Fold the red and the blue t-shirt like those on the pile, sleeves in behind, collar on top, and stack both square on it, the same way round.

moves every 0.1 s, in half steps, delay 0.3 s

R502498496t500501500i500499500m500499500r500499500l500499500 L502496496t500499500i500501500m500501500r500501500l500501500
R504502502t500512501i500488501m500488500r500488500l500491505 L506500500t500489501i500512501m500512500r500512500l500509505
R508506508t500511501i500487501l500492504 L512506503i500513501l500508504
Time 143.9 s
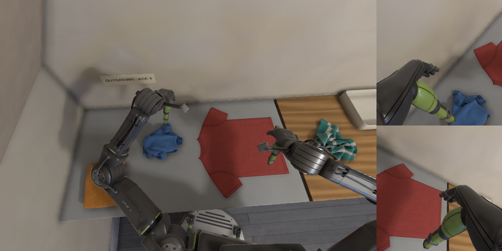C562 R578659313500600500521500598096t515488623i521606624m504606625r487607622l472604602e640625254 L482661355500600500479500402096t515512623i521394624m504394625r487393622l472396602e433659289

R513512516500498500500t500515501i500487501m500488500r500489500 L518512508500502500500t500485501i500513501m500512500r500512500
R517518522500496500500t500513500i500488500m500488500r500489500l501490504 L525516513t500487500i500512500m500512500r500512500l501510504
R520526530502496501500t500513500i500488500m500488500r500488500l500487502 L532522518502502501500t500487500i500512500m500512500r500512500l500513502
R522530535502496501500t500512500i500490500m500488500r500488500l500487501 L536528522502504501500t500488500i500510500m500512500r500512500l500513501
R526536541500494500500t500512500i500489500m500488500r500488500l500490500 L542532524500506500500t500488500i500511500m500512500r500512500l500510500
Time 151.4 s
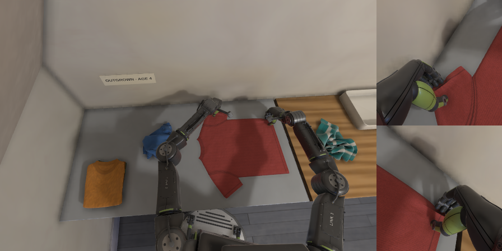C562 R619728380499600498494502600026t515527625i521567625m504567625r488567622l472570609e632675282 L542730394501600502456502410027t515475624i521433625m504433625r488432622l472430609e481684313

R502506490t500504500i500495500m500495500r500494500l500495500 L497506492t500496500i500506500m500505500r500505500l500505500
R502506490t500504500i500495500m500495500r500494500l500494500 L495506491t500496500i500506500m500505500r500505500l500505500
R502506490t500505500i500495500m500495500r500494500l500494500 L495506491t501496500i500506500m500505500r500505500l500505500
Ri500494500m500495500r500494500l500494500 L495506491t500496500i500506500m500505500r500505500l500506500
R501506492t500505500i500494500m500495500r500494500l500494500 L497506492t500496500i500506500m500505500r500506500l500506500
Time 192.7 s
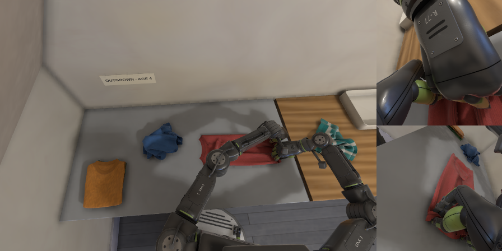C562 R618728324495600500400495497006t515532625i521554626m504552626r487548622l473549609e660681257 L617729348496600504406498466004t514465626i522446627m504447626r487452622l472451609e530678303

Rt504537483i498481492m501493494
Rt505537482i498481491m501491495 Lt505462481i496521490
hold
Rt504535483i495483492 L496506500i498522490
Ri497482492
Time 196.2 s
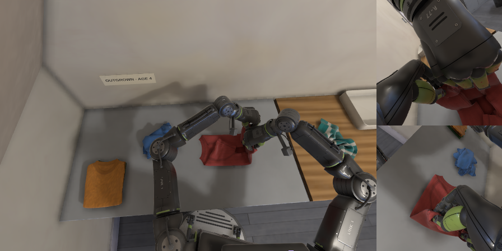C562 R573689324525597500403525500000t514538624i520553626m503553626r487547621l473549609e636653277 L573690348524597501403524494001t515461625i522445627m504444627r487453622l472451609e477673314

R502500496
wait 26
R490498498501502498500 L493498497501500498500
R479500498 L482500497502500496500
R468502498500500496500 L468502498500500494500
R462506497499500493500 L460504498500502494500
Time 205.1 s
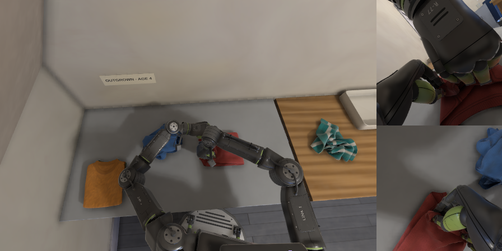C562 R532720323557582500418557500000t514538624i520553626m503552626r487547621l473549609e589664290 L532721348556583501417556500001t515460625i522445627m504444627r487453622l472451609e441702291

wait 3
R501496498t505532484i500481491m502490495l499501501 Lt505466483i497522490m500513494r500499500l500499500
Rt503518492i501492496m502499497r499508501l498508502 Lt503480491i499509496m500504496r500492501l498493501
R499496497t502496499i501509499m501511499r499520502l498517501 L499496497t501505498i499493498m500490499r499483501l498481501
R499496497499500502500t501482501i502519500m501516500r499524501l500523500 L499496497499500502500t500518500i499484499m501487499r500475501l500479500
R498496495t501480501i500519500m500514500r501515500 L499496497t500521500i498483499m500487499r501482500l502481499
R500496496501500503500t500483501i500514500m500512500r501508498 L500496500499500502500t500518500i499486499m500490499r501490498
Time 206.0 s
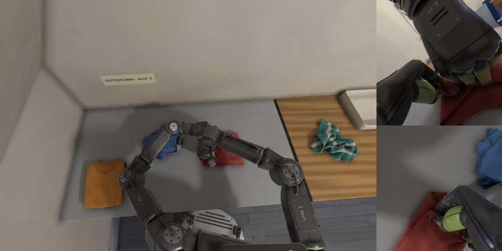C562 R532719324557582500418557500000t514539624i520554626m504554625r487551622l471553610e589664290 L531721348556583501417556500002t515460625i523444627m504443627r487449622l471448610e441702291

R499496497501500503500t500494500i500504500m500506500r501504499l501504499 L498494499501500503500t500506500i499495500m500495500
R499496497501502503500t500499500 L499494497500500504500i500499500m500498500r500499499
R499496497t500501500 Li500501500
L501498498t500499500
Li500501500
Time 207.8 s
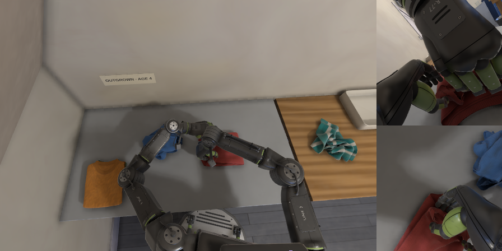C562 R531719323555583499417555501037t515521624i521573626m504573625r487573622l472575609e589664290 L530720348554584500416554499037t515479624i521427625m504427625r488427621l472425609e441701292

R489460489502512516500 L488458504500502515500e502464516
R500464489503520514500 L495464507500504515500e509466519
R507466488505526513500 L501466507499504513500
R512466486506528511500 L505468504500504511500
R518468484506528511500 L505470504502504512500
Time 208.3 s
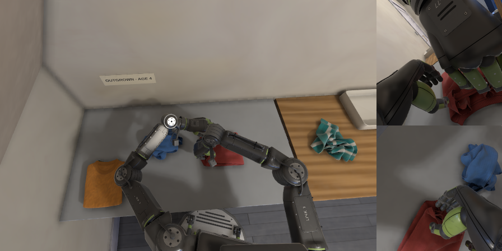C562 R526711321545589498411545506037t515521624i521573626m504573625r487573622l472575609e592661290 L526712349544590501410544499037t515479624i521427625m504427625r488427621l472425609e439694294

R520470482504530510500 L505470504502504512500
R527472481504530510500 L508472506502504512500
R536474482504530510500e556478486 L510474506500504511500
R544476482504530510500 L512478507500504511500
R552478480504530510500 L515480506502504512500
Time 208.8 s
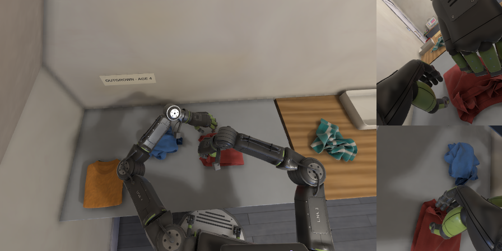C562 R529702318534594492411535531037t515521624i521573626m504573625r487573622l472575609e604657289 L526704351534594500406534503037t515479624i521427625m504427625r488427621l472425609e444687299

R560480480506530511500 L517482505502504512500
R569484479506528511500 L520484504502504512500
R578486479504528510500 L524486504500504511500
R582490480503528508500 L526490504501504509500
R579492483503524508500 L524492504501504507500
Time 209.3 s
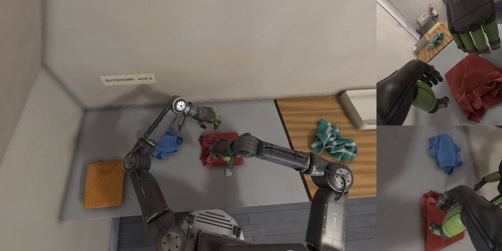C562 R541697313521597489421524557037t515521624i521573626m504573625r487573622l472575609e622653283 L528699354524597499403524507037t515479624i521427625m504427625r488427621l472425609e450682304

R572494484504518506500e567502454 L521496502501504507500
R557496487502514505500 L516496502500502506500
R542498492501510503500 L513496501500500504500
R524500495 L507498499
L503498499
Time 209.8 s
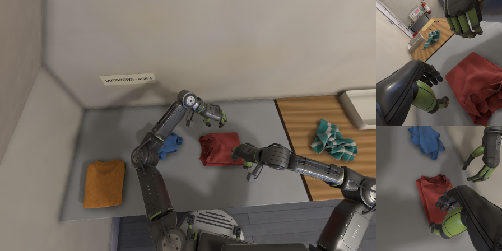C562 R561695308510599490435515574037t515521624i521573626m504573625r487573622l472575609e643654272 L534697355516599499402516510037t515479624i521427625m504427625r488427621l472425609e458678308

hold
hold
hold
hold
R500498500500504500500 L505498498
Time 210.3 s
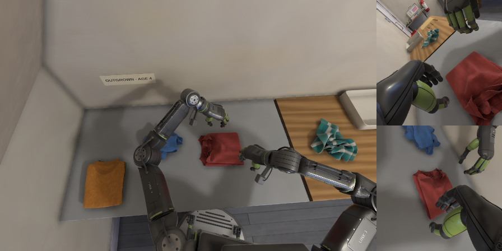C562 R567695307509599490438513577037t515521624i521573626m504573625r487573622l472575609e648655268 L536697356514599499402514510037t515479624i521427625m504427625r488427621l472425609e460677309

R502498501501508503500 L510498498
R504498502501512503500 L516498498501500503500
R506498502501514503500 L520498500
R505498504503518503500 L524498499
R505500504503522503500 L527498498499500502500
R505500504503526503500 L530500500500500504500
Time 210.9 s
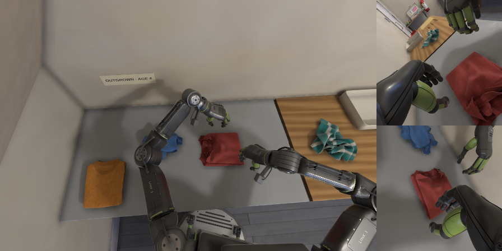C562 R567695308507599490441513580037t515521624i521573626m504573625r487573622l472575609e648654267 L537697356514599499401514510037t515479624i521427625m504427625r488427621l472425609e462677310

R506500507503528503500 L532500500500498504500
R505502509503530503500 L538500498500498504500e527488507
R506504507504534506500 L538502498
R506504507504536506500e498492499 L538504498500498504500
R507506509504536506500e493488501 L538506498500498504500
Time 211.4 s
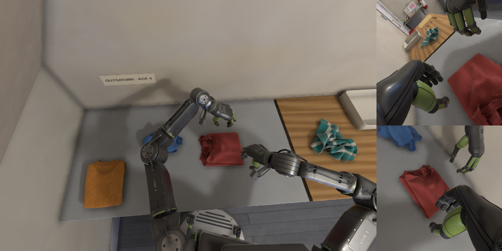C562 R568695310502600491460509591037t515521624i521573626m504573625r487573622l472575609e649654267 L545697356510599499401510510037t515479624i521427625m504427625r488427621l472425609e468676312

R505508509505536504500e491494507 L535504499502498505500
R506508507505536504500e490500509 L530506500
R504510506502534505500e490498509 L529508497500498504500
R503510508502534505500e486498512 L529508497500498504500
R505510509504536506500 L528508496500500504500
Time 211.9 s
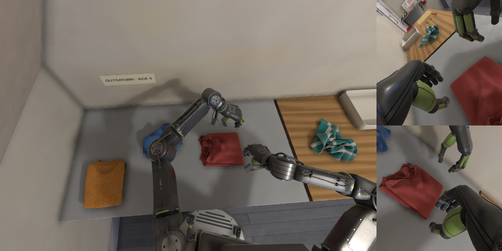C562 R569697313495600494488505599037t515521624i521573626m504573625r487573622l472575609e647652267 L554699356507600499401507509037t515479624i521427625m504427625r488427621l472425609e476674313

R503512508504536506500 L525510497500500504500
R503514508505536504500 L523512497500498504500
R503514508503536503500 L520512498500498504500
R502516505502536505500 L517514496500498504500
R502516505504536506500 L517514496
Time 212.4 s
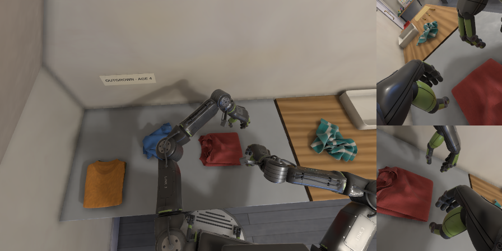C562 R570700316487599501524502597037t515521624i521573626m504573625r487573622l472575609e644652270 L562702356502600499400502508037t515479624i521427625m504427625r488427621l472425609e483673314

R501518507504536506500 L514516497503498503500
R500518506504536506500e473502517 L512516496502498505500
R500520506504536506500e473504517 L510516496500500504500
R500518506505536504500 L509518495500500504500
R500520506503534503500 L506520496500498504500
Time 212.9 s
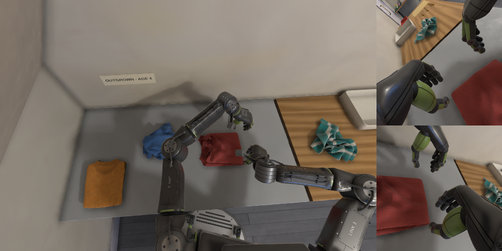C562 R571705318484598509555502583037t515521624i521573626m504573625r487573622l472575609e639654275 L567706356498600500400498506037t515479624i521427625m504427625r488427621l472425609e488674314

R500522506502532505500 L504520495500498504500
R500526504503526503500 L502524494500498504500
R500530504503520503500 L500530494500500504500
R498534504504514502500 L500538496
R498536504504510502500 L502540496501500503500
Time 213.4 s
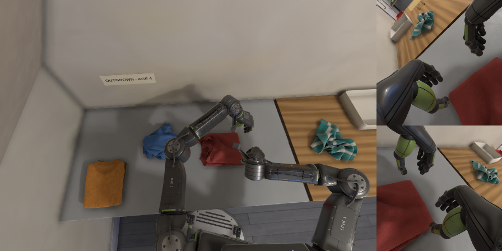C562 R571711321483597517579503562037t515521624i521573626m504573625r487573622l472575609e632657280 L569712356494600500400494505037t515479624i521427625m504427625r488427621l472425609e491676314

R499532502504508502500 L500538496
R499528502502506501500 L500530496501500503500e502506501
R499522502502506501500 L500524496
R500516500 L500516496
R501506498500502500500 L499508497
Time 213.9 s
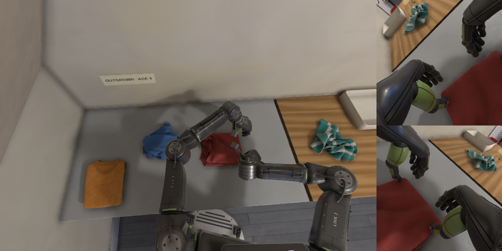C562 R571720322484596522586503550037t515521624i521573626m504573625r487573622l472575609e629663282 L569722355491600500401491505037t515479624i521427625m504427625r488427621l472425609e491680314

hold
L501498498
hold
hold
hold
